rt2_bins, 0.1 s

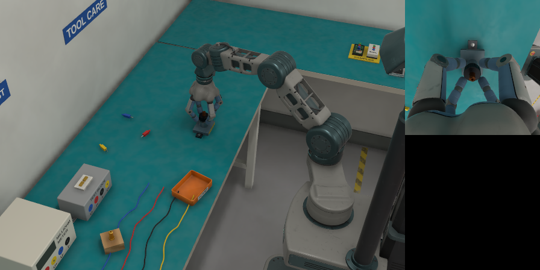R 580 -304 65, 0 0 -100, -71 70 0, 47, tips 0 -33 157, 33 0 157, 0 33 158, -33 0 157. Camera 82 1128 1275, 25 -71 -65, -94 -33 0

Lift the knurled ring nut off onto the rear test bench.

0 128 128 128 128 128 108 181 128 128 128 128 128 128 128 128 128 128 128 128
